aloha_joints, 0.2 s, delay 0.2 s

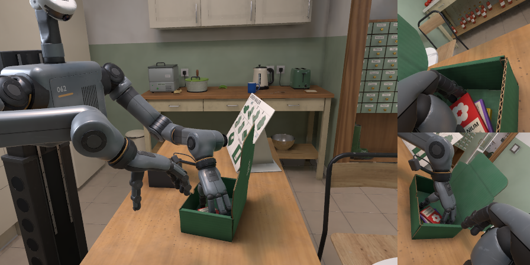R joints 29 87 -31 125 95 -43 -10, 529 -214 190, 8 11 -99, 62 78 13, 94, tips 17 -9 123, 29 101 125, 6 102 125, -18 102 121. L joints 35 20 -29 79 -137 64 166, 585 -21 29, -1 0 -100, -69 72 1, 92, tips 17 8 123, 28 -99 126, 6 -102 125, -17 -101 121. Torso joints 654. Base. Camera 834 -729 522, -35 89 -30, 93 36 -3
[0.603, 0.349, -0.512, 1.378, -2.391, 1.109, 2.894, 0.96, 0.017, 0.008, 0.123, 0.028, -0.099, 0.126, 0.006, -0.102, 0.125, -0.017, -0.101, 0.121, 0.505, 1.517, -0.547, 2.185, 1.650, -0.753, -0.172, 0.98, 0.017, -0.009, 0.123, 0.029, 0.101, 0.125, 0.006, 0.102, 0.125, -0.018, 0.102, 0.121, 0.654, 0.000, 0.000, 0.000]

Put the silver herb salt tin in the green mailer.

[0.615, 0.356, -0.506, 1.399, -2.387, 1.135, 2.908, 0.96, 0.017, 0.009, 0.124, 0.029, -0.102, 0.125, 0.006, -0.102, 0.125, -0.017, -0.102, 0.121, 0.505, 1.518, -0.547, 2.185, 1.650, -0.753, -0.172, 0.98, 0.017, -0.009, 0.123, 0.029, 0.101, 0.125, 0.006, 0.102, 0.125, -0.018, 0.102, 0.121, 0.654, 0.000, 0.000, 0.000]
